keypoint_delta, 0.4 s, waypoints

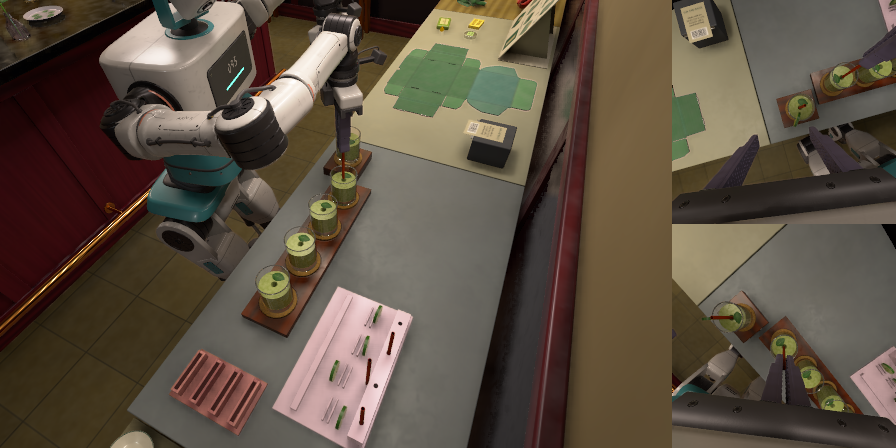R 2 559 714, 0 100 0, 29 0 -96, 6. L -1 536 937, 14 98 -10, -55 0 -84, 92. Camera 760, -2 77 64, 100 3 0

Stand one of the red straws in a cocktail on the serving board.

R500520499500501505502501496 L500500500
